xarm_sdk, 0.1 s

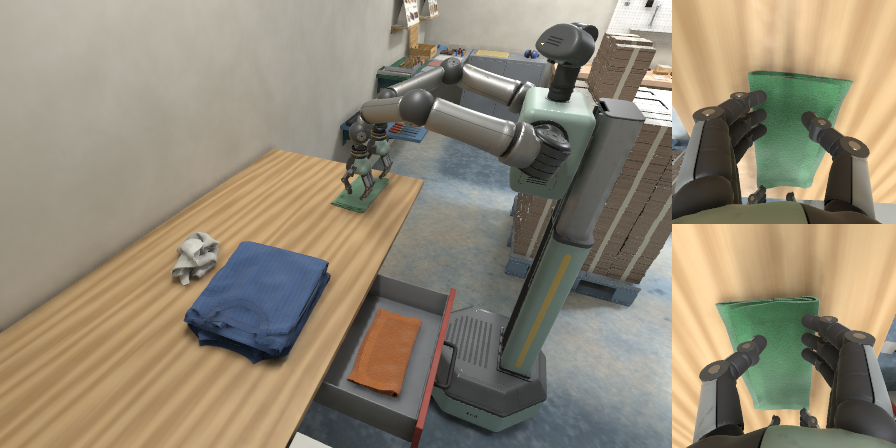R 617 -92 924, -3 0 -100, -100 3 3, 40, tips 0 -30 145, 23 28 146, 0 28 147, -23 28 147. L 626 107 924, -3 1 -100, 100 -4 -3, 40, tips 0 30 145, 23 -28 146, 0 -28 147, -23 -28 147. Base. Camera 201 1331 1635, 32 -77 -55, -91 -40 3
right.set_servo_cartesian([616.9, -91.6, 924.4, 178.4, -0.2, -91.8])
right.set_gripper_position(272)
right.move_thumb(0.0, -29.8, 145.3)
right.move_index(23.0, 28.2, 146.5)
right.move_middle(0.0, 28.2, 146.7)
right.move_ring(-23.0, 28.3, 146.7)
left.set_servo_cartesian([625.8, 107.1, 923.5, -178.5, -0.3, 87.7])
left.set_gripper_position(270)
left.move_thumb(0.0, 29.7, 144.8)
left.move_index(23.0, -28.0, 146.5)
left.move_middle(0.0, -28.0, 146.6)
left.move_ring(-23.0, -28.0, 146.8)
base.move(0.0, 0.0, 0.0)

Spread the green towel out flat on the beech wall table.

right.set_servo_cartesian([614.3, -95.2, 907.5, 178.4, -0.2, -92.8])
right.set_gripper_position(259)
right.move_thumb(0.0, -29.1, 145.3)
right.move_index(23.0, 27.6, 146.4)
right.move_middle(0.0, 26.6, 146.7)
right.move_ring(-23.0, 26.7, 146.7)
left.set_servo_cartesian([625.4, 103.3, 906.6, -178.5, -0.3, 86.7])
left.set_gripper_position(257)
left.move_thumb(0.0, 27.7, 144.8)
left.move_index(23.0, -27.6, 146.5)
left.move_middle(0.0, -27.6, 146.6)
left.move_ring(-23.0, -26.6, 146.8)
base.move(-0.2, 0.0, 0.0)
